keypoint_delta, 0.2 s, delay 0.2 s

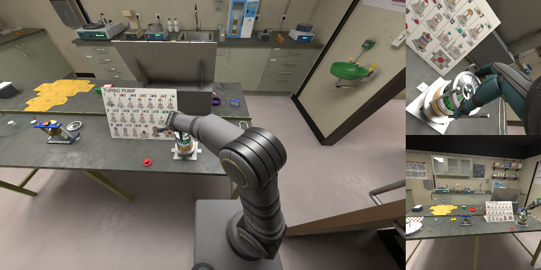R -101 519 456, 1 100 3, 4 -3 100, 81, tips 12 -11 103, 17 81 105, 4 82 106. Base. Head 0 50. Camera 688, 0 77 64, 100 0 0

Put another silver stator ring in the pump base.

R500543500500500515499501484t501522504i499481501m501495500 B500500500
